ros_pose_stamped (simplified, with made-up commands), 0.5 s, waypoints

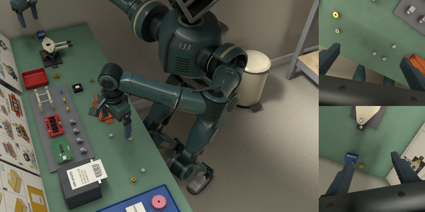R 414 -644 976, 0 0 -100, 94 35 0, 68. L 508 134 991, 0 0 -100, 0 -100 0, 110. Base. Camera 907 759 1839, -48 -50 -72, -74 68 2
right_pose: {position: {x: 0.4135, y: -0.6439, z: 0.9764}, orientation: {x: -0.570, y: -0.821, z: 0.002, w: 0.000}}
right_gripper: {position: 0.0681}
left_pose: {position: {x: 0.5078, y: 0.1341, z: 0.9912}, orientation: {x: -1.000, y: 0.000, z: 0.000, w: 0.000}}
left_gripper: {position: 0.1100}
base: {forward: 0.0000, left: 0.0000, turn_left: 0.000}

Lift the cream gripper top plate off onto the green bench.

right_pose: {position: {x: 0.4006, y: -0.5504, z: 0.9598}, orientation: {x: -0.780, y: -0.626, z: 0.006, w: -0.002}}
right_gripper: {position: 0.0618}
